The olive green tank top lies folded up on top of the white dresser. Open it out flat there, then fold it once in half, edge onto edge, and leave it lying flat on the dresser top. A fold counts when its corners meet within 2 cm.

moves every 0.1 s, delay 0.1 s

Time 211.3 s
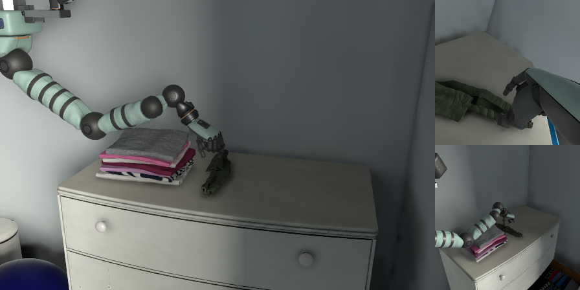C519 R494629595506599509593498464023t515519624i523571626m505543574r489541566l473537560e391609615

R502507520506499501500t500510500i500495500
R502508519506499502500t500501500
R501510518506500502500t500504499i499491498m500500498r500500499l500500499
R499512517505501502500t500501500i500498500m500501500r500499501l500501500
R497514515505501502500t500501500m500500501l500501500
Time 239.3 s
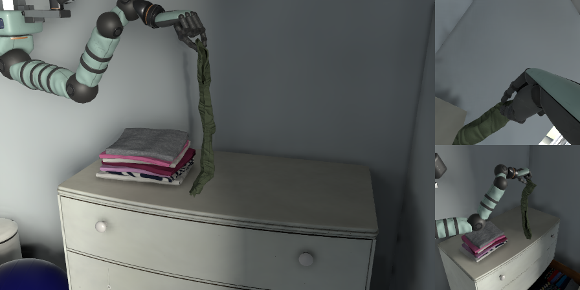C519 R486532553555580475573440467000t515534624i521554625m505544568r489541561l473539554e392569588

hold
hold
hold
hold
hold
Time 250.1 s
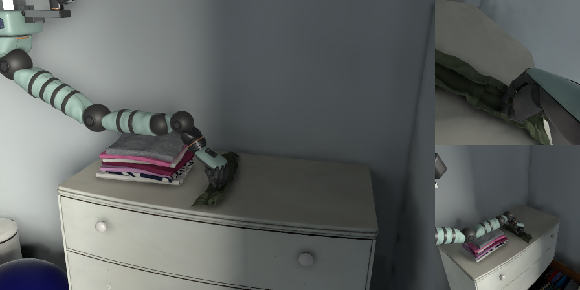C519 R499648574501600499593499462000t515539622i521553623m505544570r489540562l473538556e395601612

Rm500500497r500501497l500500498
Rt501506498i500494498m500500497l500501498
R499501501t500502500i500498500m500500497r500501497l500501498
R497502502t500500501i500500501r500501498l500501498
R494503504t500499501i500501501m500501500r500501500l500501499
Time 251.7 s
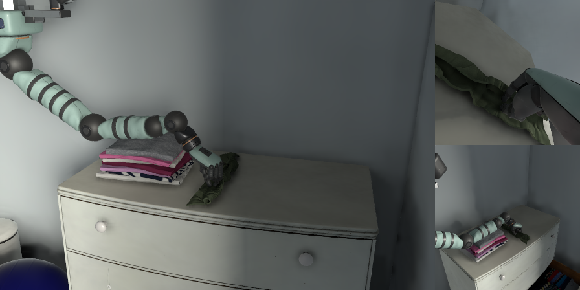C519 R495648577505600498593494463000t515539624i521555625m505544572r489540564l473538558e390610615

R501503500i500501500m500500501r500500502l500499501
R503503499t500494501i500504500m500500502l500499502
R503502499t500497501i500503501
R502502499t500494501i500505501
R502503499t500496501i500502500
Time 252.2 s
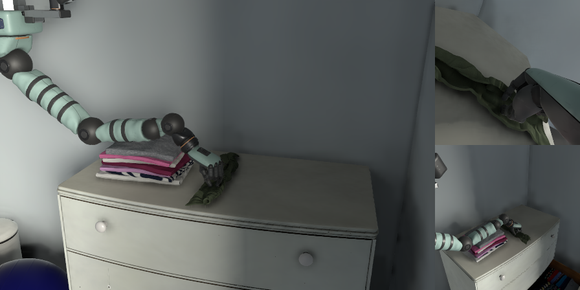C519 R496647576510599496592489463001t515535624i521559626m505543574r489540566l473537560e388614615

R503503499t501493501i501503500
R503503499t501496501i500501500
R503503499t501494500i500503500
R502504499t501497500i500499500
R502504500501500501500t501495499i500503500
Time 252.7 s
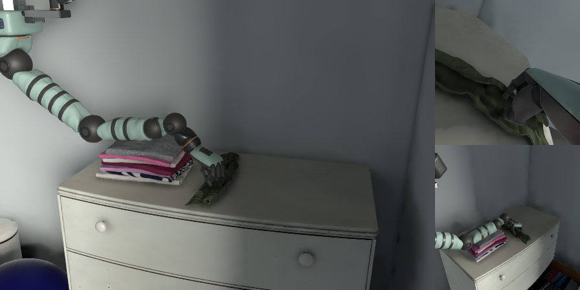C519 R497647576510599496592489463010t515528625i522562626m505543574r489540566l473537560e389612615

R502503500t501492499i500506500
R503503499501500504500t502489499i501510500
R502503499503500508500t502485499i501511500
R502502500504500510500t501483500i501510500
R501502499504500510500t500491500i500504500
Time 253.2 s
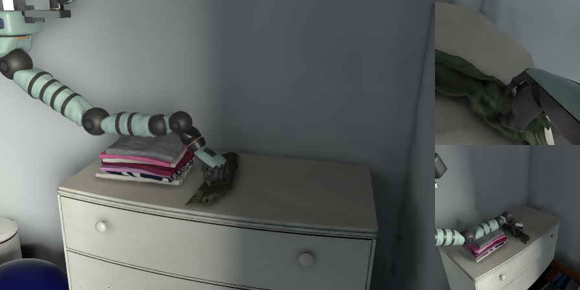C519 R499648575501600500593499462026t516517623i523571625m505543574r489540566l473537560e394604613

R500501500503500507500t500493500i501507500
R497502501t499501501i501510501
R495503502t499500501i501514500
R495503501t499503501
R496503501500500500500t499499501i501514500
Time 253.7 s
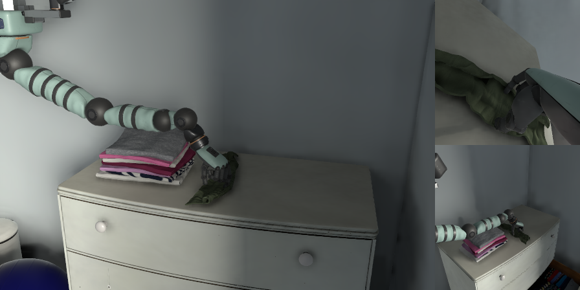C519 R498647576494600503592507463037t515510624i523579625m505543574r489540566l473537560e397595611

R496503501t500501500i501510500
R496503501499500500500t500497500i501511500
R496503501
R496503502500500500500t500494500i501509499
R496503501t500496500i501506499
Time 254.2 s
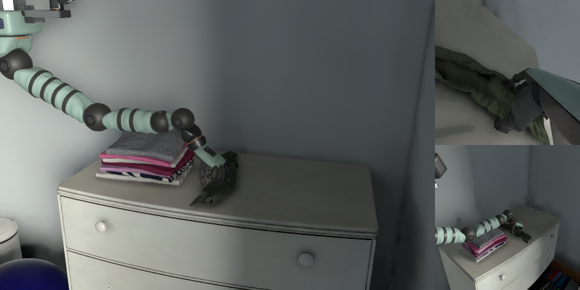C519 R496647576495600502593505463045t515508624i525592625m505543574r489540566l473537560e395600612

R496502501500500500500t500494500i501507499
R496502501t500497500i500504500
R496502501t500495500i500505500
R496502501500500500500t500493500i501507500
Rt500493500
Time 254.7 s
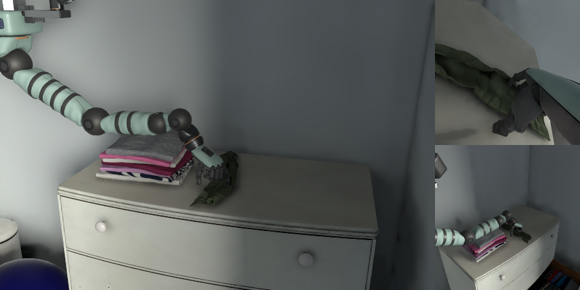C519 R494647577496600502593504463056t515501624i525600625m505543574r489540566l473537560e393604613

Ri500503500
Ri500499500
Ri500497500
Ri499496500
Ri499495501
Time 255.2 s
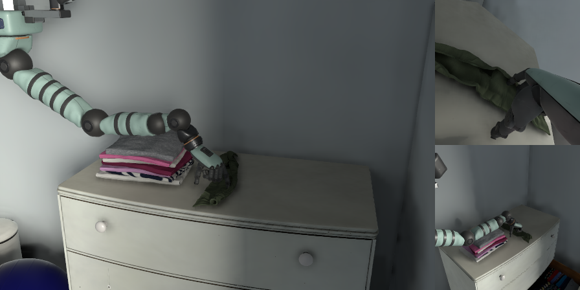C519 R494648577497600502593504463064t515495624i526604624m505543574r489540566l473537560e393606613

Ri499494502
Ri499493502
Ri499493502
Ri499493501
Ri499493501
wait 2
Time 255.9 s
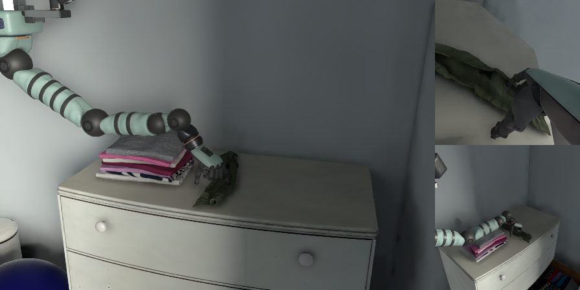C519 R494647577497600502593504462061t515495624i525598625m505543574r489540566l473537560e393606613

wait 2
R499501500501500503500t500501500
R500500500501500505500t500506501i499493501m500500499r500500499l500500499
R501500500502500505500t500501500i500498500m500500499r500500501l500501500
R501500501502500505500t500503500i500497500m500500501
R500501500t500501500i500497500m500500501r500500501
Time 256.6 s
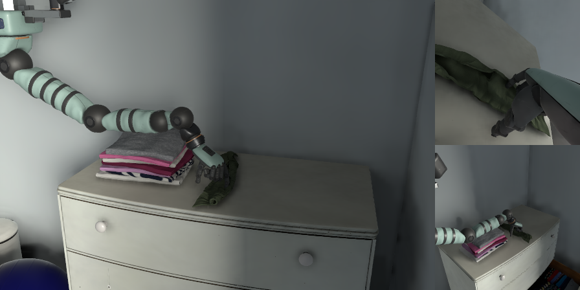C519 R495647577492600503592508463056t515498625i525595626m505544574r489540565l473537559e395601612

R500502500t500507501i499492501m500500498r500500498l500500498
Rt500501499i500497500m500500499r500500499l500499500
R500502500t500502499i499494500
R500503500501500502500t500501499m500500501r500500501
Rt500505500i499494500m500500501
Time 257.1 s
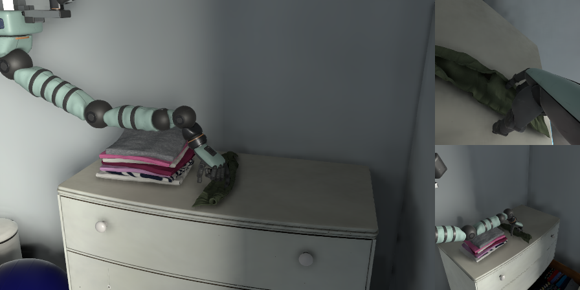C519 R495646577490599504592511463052t515501624i525592625m505543573r489540565l473537559e397597612

Rt500506500i499494500
R499503500t500504500
R500503500t500508500i499490500m500500498r500500498l500501498
Rt500502500i500496500m500500501r500501500l500501500
R499503500500500502500t500504500i499494500m500500501r500500501
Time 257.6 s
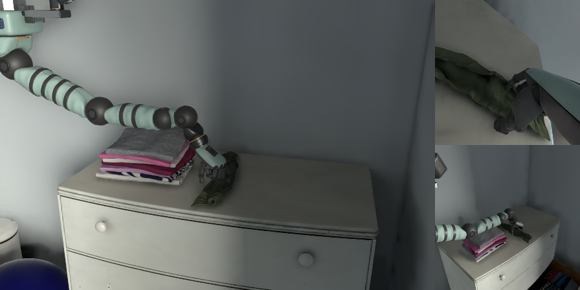C519 R496647576489599505592512463042t515508624i524586625m505543574r489540566l473537559e398594611

Rt500503500i500494500m500500501r500500501l500500501
R500503500
Rt500503500i500495500
R500504500499500498500t500502500i500495501
R499505501498500494500t500503500
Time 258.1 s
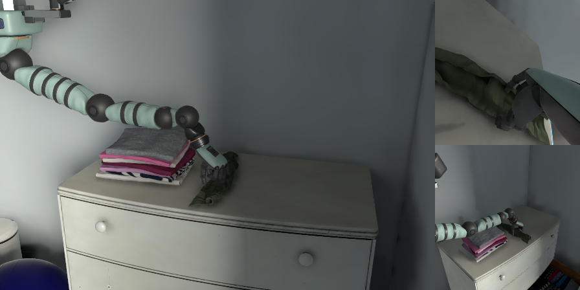C519 R496647576488599505592513463033t515513624i523579625m505543574r489540566l473538559e399592611

R497505501497500492500t500503500i500496500
R496505501497500492500t500504500
R492504504498500495500t499500500i500499500
R486503506t500505499i499494499m500500499r500500499l500500499
R483503507t501510499i499488498m500500497r500500497l500500497
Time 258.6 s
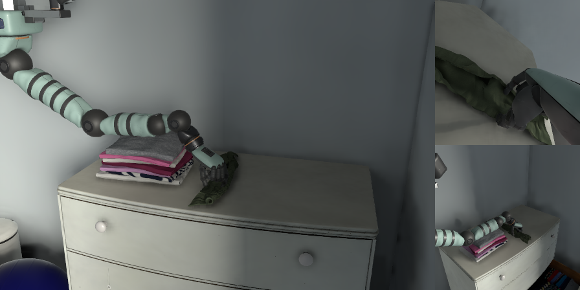C519 R495648577501600500593499462027t515517624i523575625m505543574r489540566l473538559e392607614

R484503507499500499500t501513498i499484497
R489501505498500495500t501511498m500500497r500500497
R494500503496500491500t500505499m500500497r500500498l500500498
R499499499497500493500t500499501i500502501m500500499r500500499l500500499
R502500499t499494502i500507502m500500502r500500502l500500502
